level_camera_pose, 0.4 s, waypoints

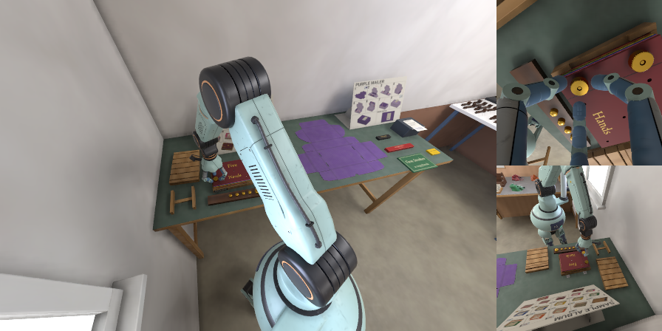R -161 655 482, 0 100 0, 68 0 73, 35, tips 0 -26 146, 23 12 147, -22 13 146. Base. Head -43 50. Camera 731, 0 76 65, 100 0 0
R460664371500600500568500573035t500500500i500500500m500500500 B500500500 E500500

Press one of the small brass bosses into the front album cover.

R460661370500600500568500573034t500502500i497499500m502499500 E501500
